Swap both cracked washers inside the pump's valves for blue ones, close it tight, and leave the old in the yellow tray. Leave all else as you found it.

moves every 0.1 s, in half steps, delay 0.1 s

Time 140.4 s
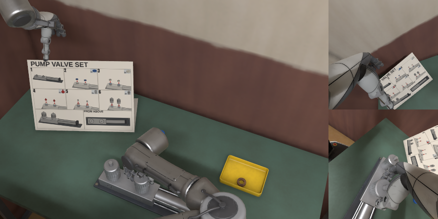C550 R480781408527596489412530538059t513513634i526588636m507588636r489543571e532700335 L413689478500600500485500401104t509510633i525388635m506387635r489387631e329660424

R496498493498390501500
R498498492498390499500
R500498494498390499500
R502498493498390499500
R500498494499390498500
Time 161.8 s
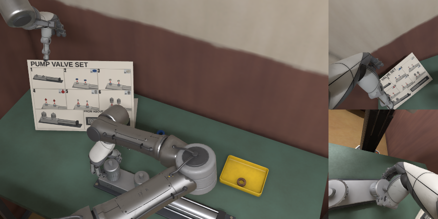C550 R452781421521596518424528441047t513519634i527583635m507583635r489547560e520703370 L413689478500600500485500401104t509510633i525388635m506387635r489387631e328660424

R501498496501390496500t503544484
R503498497500390494500t503544485
R503498497502388493500t503543485e476500532
R504498499505390494500t503543485
R502498499505390496500t503543485
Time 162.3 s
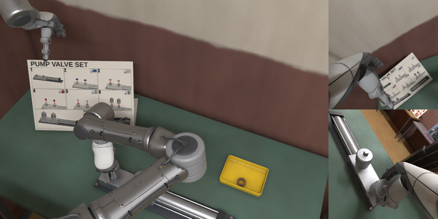C550 R452781420494596527514528405047t514520634i527583635m507584635r489547560e514704379 L413689478500600500485500401104t509510633i525388635m506387635r489387631e329660424

R502498501504390499500t503543485
R502498501504390499500t503543485e497498503
R501498502506416498500t503543485
R498498501506460500500t503543484
Rt503543485
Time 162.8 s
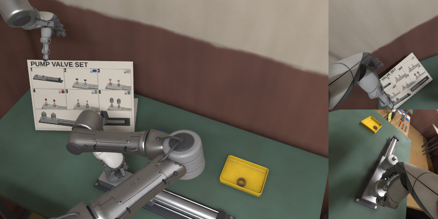C550 R452781420475596513583528452047t514520634i527583635m507584635r489547560e512703381 L413689478500600500485500401104t509510633i525388635m506387635r489387631e329660424

Rt503543485i496476494
Rt503543485
Rt501523495i498488498m500488497
Rt500499500i501500500m500499500
R498498499503504503500i501500500m500501500
R498498499501506502500i501500500
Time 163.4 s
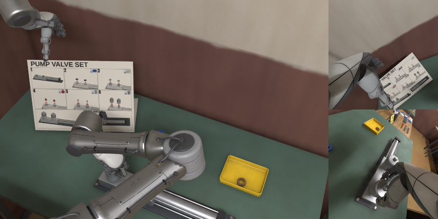C550 R452781421475596514584528453050t513518634i527585635m507585635r489547560e513703381 L413689478500600500485500401104t509510633i525388635m506387635r489387631e329660424

R498498499501518502500t500500499i500501500m500501500
R497498497502538501500
R496498495500564500500t499496500i499504500m500504500r500500501
R494498495500590500500t499494500i499506500m500505500r500498505
R493498496500604500500t499495501i499504500r500499505
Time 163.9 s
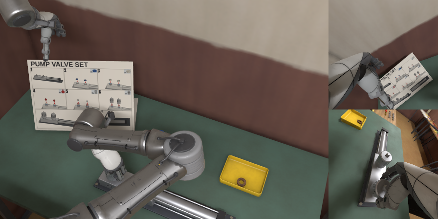C550 R452781421482596523559529425057t513515633i527588635m507588635r489547561e513704381 L413689478500600500485500401104t509510633i525388635m506387635r489387631e329660424

R493498496500608500500t500499501i499501500m500501500r500499506e505502494
R493498498501608502500i499498500m500498500r500499505
R495498497499608502500t500502500i500497500m500497500r500498505
R495498497499608502500r500498504e516498477 Le504506501
R494498500500608500500t500501500i500499500
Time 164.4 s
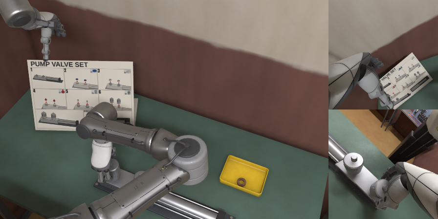C550 R452781421511596527466529411060t512513634i526589635m507589636r489544570e515704378 L413689478500600500485500401104t509510633i525388635m506387635r489387631e328659424

R494498502500610500500
R494498502501608502500
R497498503501608502500e521494465
R499498502502610501500
R499498502502608501500
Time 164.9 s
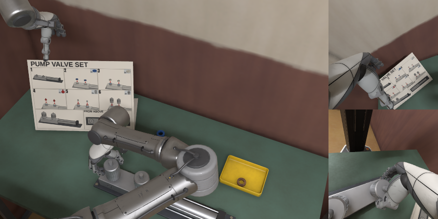C550 R452781421530595504406530484058t512513634i526588635m507588636r489543571e521703369 L413689478500600500485500401104t509510633i525388635m506387635r489387631e329660424

R499498502502608501500
R501500502500608500500
R501498502502608499500
R501498502502608499500
R502498499502610499500
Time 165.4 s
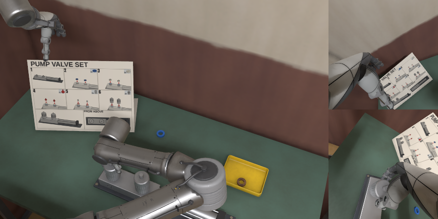C550 R452781421519595476439530573058t512513634i526588635m507588636r489543571e525705360 L413689478500600500485500401104t509510633i525388635m506387635r489387631e329660424

R504500499502610499500
R502500499502608499500
R501498498501608498500e487524527
R503498497501608498500
R503500497499610498500
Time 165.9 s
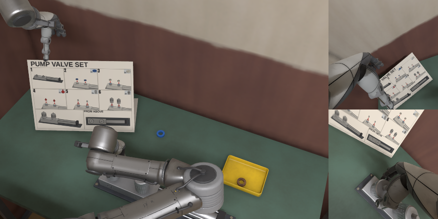C550 R452781421489595472533530590058t512513634i526588635m507588636r489543571e524712362 L413689478500600500485500401104t509510633i525388635m506387635r489387631e329660424

R500500494499610498500
R500498494499608496500e472522546
R500498494499608496500
R498498494499582496500
R499498496497538497500
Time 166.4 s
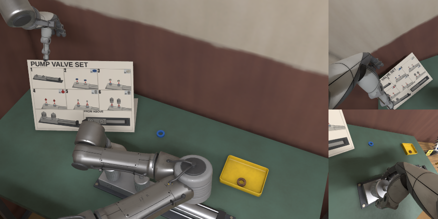C550 R452781421470595495593530519058t512513634i526588635m507588636r489543571e518718371 L413689478500600500485500401104t509510633i525388635m506387635r489387631e329660424

R499498498498510499500
hold
hold
Rt500503500i500497500m500496500
Rt501504500i500495500m500495500
Rt501504500i500495500m500495500
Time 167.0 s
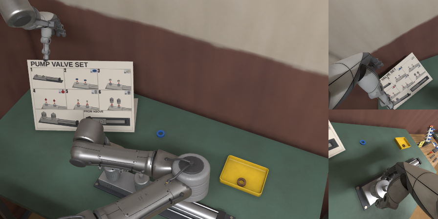C550 R453781421471595497595530509057t513514634i526588635m507588636r489543571e517719373 L413689478500600500485500401104t509510633i525388635m506387635r489387631e329660424

Rt501504500i500499500m500500499
Rt500509499i500496500m500496499
Rt502526495i499488499m500487497r500500497
Rt504540488i498479496m499479494
Rt504543485i498477495m499478493r500500497
R498496499500486500500t505544484i498475494m499476492r500500497
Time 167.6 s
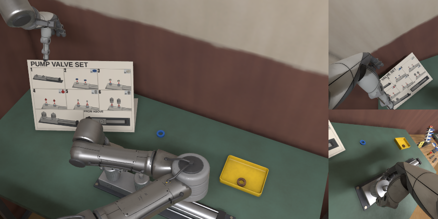C550 R453781421471596497595529510048t513519634i526584636m507584635r489543569e517719374 L413689478500600500485500401104t509510633i525388635m506387635r489387631e329660424

R498496501501464502500t504544484r500500497
R497496503501438504500t504543485r500500497e517482478
R497496503499412504500t504543485r500501497
R495496504499396502500t504543485r500501497
R495498504499392502500t504543484r500501497
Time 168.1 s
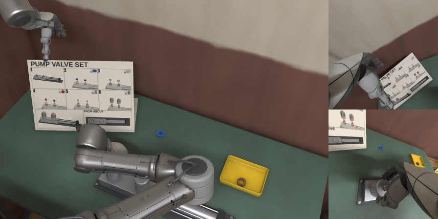C550 R452781421478596482576528559048t514520634i527584635m506584635r489544564e519717370 L413689477500600500485500401104t509510633i525388635m506387635r489387631e329660424

R494496502499390504500t504543484
R492496500499390504500t504544484i497476494r500501498e524470460
R492496500497390503500t504544484e514466475
R492496500497392503500t504544485r500502499e509468483
R493498498497392503500t504544484
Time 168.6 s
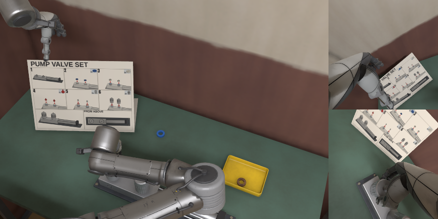C550 R452781421506596472486529595048t513519634i526583635m506584635r489545561e525710361 L413689478500600500485500401104t509510633i525388635m506387635r489387631e328660424

R493496496496392501500t504544484m500477493
R493496496496392501500t504544485
R494496495496392501500t504544485
R494496495496390499500t504544484
R494496495497390497500t504544485
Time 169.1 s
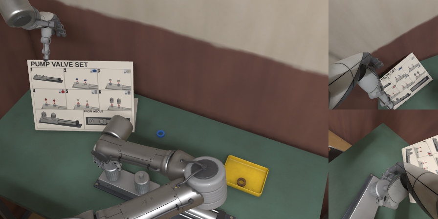C550 R452781421526596491411528536048t513519634i526583635m506583635r489547560e525703360 L413689478500600500485500401104t509510633i525388635m506387635r489387631e328660424

R496496493497390497500t504544485
R498496492497392497500t504544485
R498496494498392494500t504544485e469502551 Le504504499
R500496494498390494500t503544485
R500496494501390496500t503544485
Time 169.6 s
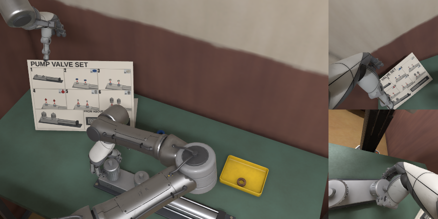C550 R452781421521596519424528441048t513519634i526583635m506583635r489547560e520703370 L413689478500600500485500401104t509510633i525388635m506387635r489387631e328660424

R501496496501390496500t503544485e471502542
R503496495503392495500t503544485
R501496498503390495500t503544485i497475494
R502496499503390495500t503544485e479500527
R502498499505390496500t503544485
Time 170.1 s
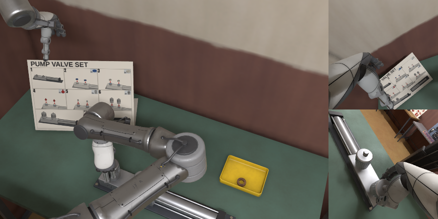C550 R452781420494596527514528405048t514520634i526584635m506583635r489547560e514703379 L413689478500600500485500401104t509510633i525388635m506387635r489387631e329659424

R502496501506390498500t503544485m500477493
R502496501504390499500t503544485
R501498502504416501500t503544485
R498498501504460501500t503544485
Rt503544485
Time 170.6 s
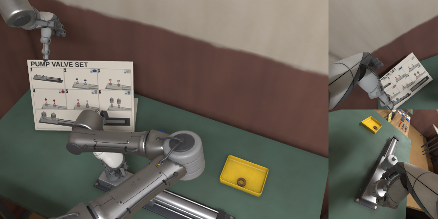C550 R452781420475596513583528452048t513519634i526583635m506583635r489547560e513703381 L413689478500600500485500401104t509510633i525388635m506387635r489387631e329659424

Rt503544485
Rt503544485
Rt501523495i498487498m500488497
R498498499503502503500t500499500i500499500m500499500
R498498499503504503500i500501500m500501500
R498498499503508503500
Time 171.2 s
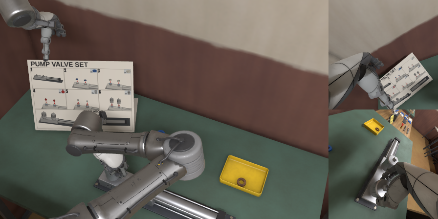C550 R453781420476596514584528453050t513518634i527585635m506584635r489547560e513704381 L413689478500600500485500401104t509510633i525388635m506387635r489387631e329659424

R498498499501520502500t500501500i500501500m500501500
R497498497501538502500t500500499m500501500e497498503
R494498495501562502500t499496500i500504500m500504500
R494498495500588500500t499494500i499506500m500506500r500498505
R494498495500604500500t499496500i499505500r500497507
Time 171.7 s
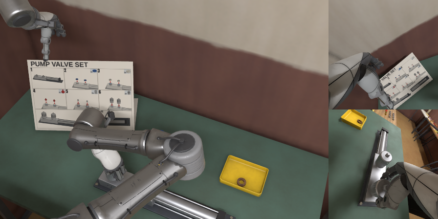C550 R452781421482596523559530425057t513515634i527588635m506588635r489547561e513703381 L413689478500600500485500401104t509510633i525388635m506387635r489387631e329660424

R494498495500608500500t500499500i499501500m501501500r500497507e505502494
R493498498498610501500t500501500i500498500m501498500r500499506
R493498498499610502500i500497500m500497500
R493498498501608502500t500501500i500497500m500497500e518500476
R494498502500608500500r500500501
